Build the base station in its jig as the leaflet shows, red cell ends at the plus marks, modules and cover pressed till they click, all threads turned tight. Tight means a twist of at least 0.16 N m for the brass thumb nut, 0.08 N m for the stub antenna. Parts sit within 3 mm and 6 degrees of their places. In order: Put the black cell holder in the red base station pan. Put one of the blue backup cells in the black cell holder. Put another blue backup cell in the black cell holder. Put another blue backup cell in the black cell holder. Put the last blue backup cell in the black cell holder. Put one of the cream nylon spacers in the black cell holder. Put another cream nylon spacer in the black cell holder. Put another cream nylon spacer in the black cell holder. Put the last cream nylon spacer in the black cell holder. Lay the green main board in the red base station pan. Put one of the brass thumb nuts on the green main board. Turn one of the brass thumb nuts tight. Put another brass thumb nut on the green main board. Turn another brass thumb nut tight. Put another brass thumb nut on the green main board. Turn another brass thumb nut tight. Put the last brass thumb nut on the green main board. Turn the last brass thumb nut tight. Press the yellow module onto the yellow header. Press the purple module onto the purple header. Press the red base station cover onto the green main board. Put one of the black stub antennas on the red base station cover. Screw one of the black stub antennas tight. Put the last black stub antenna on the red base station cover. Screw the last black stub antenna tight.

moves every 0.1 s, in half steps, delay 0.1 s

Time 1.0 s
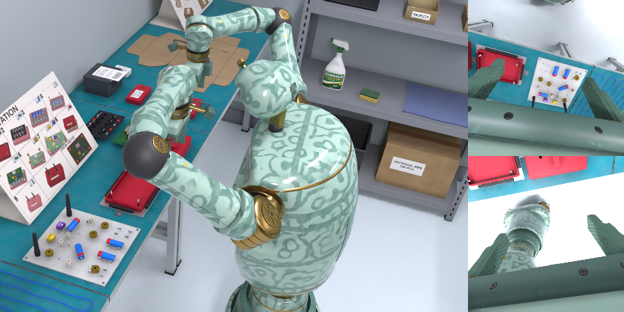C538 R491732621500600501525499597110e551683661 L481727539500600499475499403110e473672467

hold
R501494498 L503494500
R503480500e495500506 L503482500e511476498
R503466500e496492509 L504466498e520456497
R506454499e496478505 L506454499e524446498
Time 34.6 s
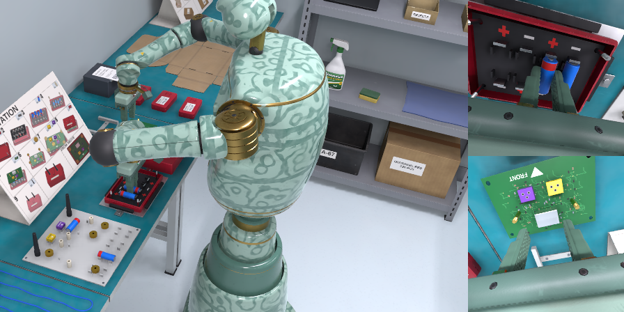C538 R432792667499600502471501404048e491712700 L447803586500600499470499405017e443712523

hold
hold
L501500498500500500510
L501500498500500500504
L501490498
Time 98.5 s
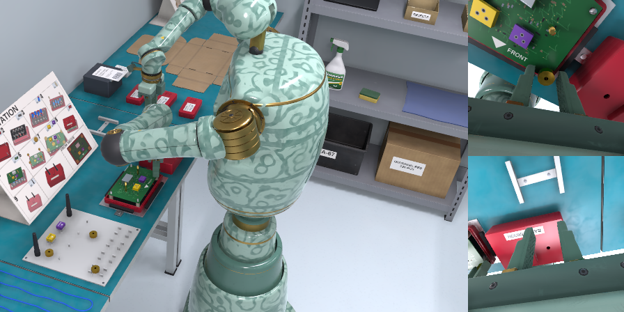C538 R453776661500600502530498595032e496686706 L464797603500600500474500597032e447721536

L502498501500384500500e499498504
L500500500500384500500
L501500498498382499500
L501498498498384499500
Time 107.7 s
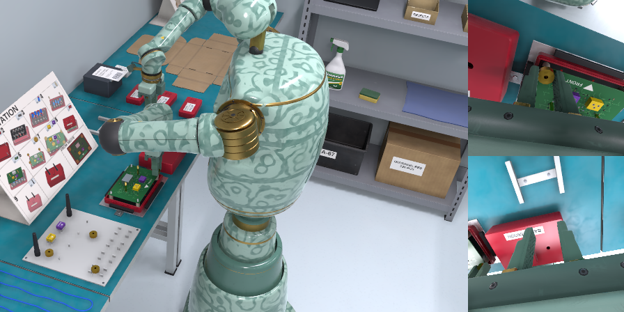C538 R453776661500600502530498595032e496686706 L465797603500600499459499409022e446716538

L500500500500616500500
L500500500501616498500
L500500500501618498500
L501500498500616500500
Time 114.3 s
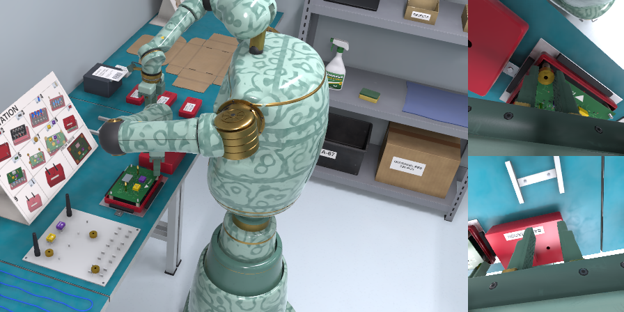C538 R453776661499600502530498595032e496686706 L465797603500600499491499400022e446716538

L500500500500616500500
L500500500500616500500
L500500500500616500500
L500500500500616500500
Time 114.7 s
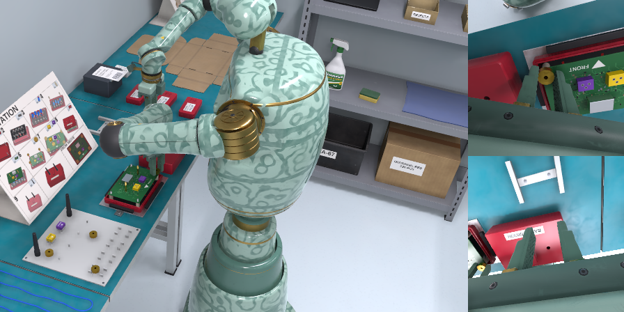C538 R453776661500600502530498595032e496686706 L465797603500600499417500445022e446718537

L500500500500618500500
L500500500501616498500
L500500500501616498500
L500500500500616500500
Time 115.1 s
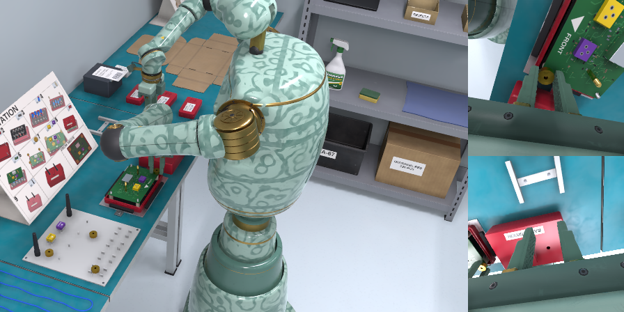C538 R453776661499600502530498595032e496686706 L465797603500600499405500531022e447720536

L500500500500616500500
L501500498500616500500
L501500498500614500500
L501500498500614500500
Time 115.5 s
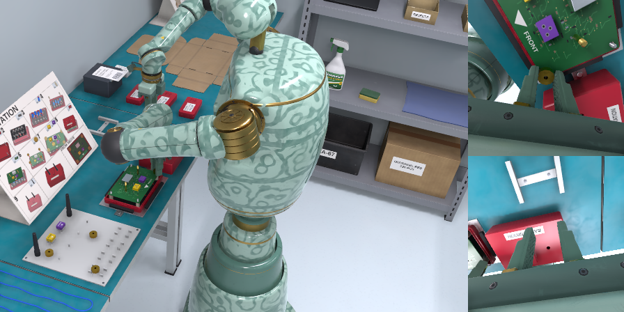C538 R453776661500600502530498595032e496686706 L465797603500600499464501593022e447721536

L500500500500618500500
L501500498500618500500
L501500498501616498500
L501500498500616500500
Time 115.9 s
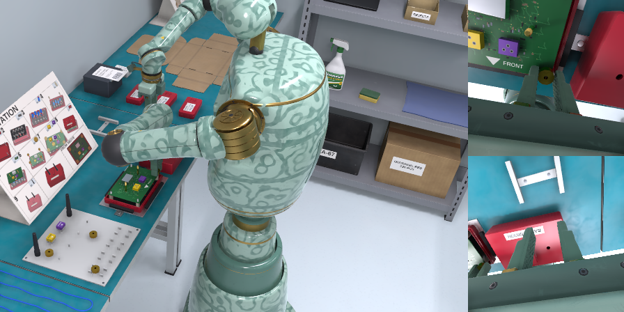C538 R453776661499600502530498595032e496686706 L465797603500600499541501591022e447722536

L500500497500614500500e504514495
L500500497500608500500
L498500499500596500500
L498500499500576500500
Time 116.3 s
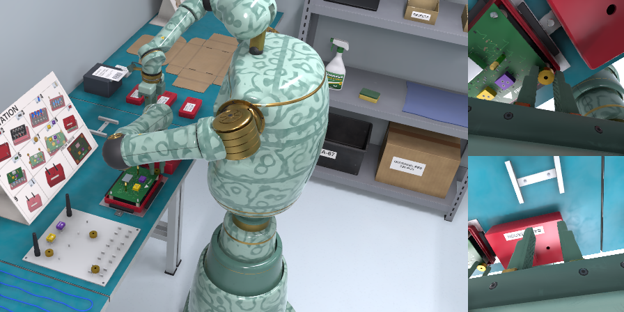C538 R453776661499600502530498595032e496686706 L465797603500600499598500519022e448725535

L500500497500554500500
L500500497500532500500
L500500497500514500500
hold
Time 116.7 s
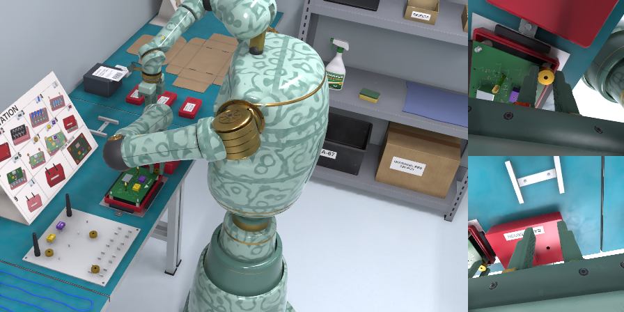C538 R453776661499600502530498595032e496686706 L465797603500600500599500484022e448725534

hold
L500500497500498500510
hold
hold
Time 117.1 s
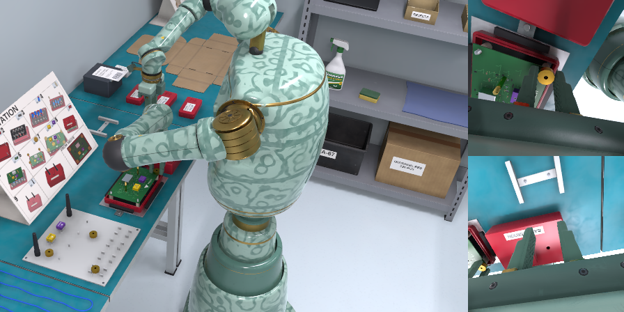C538 R453776661500600502530498595032e496686706 L465797603500600500598500482032e448725534

hold
L500500500500494500500
L500500500500468500500
L500498500500438500500
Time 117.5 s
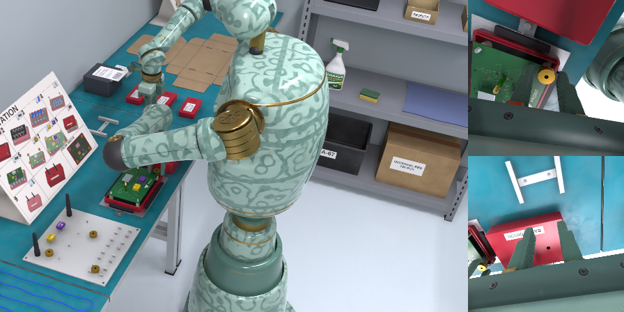C538 R453776661500600502530498595032e496686706 L465797603500600500599500488032e448725534

L502498501500410500500
L502498501500392500500
L500498500500384500500
L501500498500384500500
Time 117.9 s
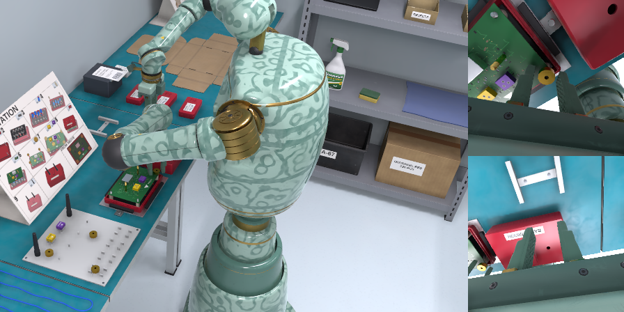C538 R453776661500600502530498595032e496686706 L465797603500600500583500556032e448724535

L501500498500384500500
L502498501500382500500
L502498501500384500500
L500500500498384499500
